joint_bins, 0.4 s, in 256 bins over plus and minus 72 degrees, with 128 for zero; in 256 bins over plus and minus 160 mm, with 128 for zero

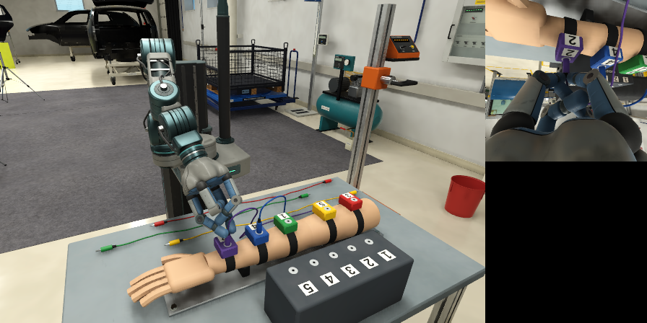R joints 61 -52 13 110 -17 14 -58, 669 -136 158, 68 18 -71, 31 81 50, 0, tips 0 -14 160, 14 0 159, 0 -13 131, 24 0 98. Torso joints 530. Base. Camera 1150 -339 552, -81 40 -42, 44 90 1

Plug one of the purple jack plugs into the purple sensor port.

128 128 128 128 128 128 128 0 128 101 137 145 128 134 128 128 128 128 128 128 128 128 128 128
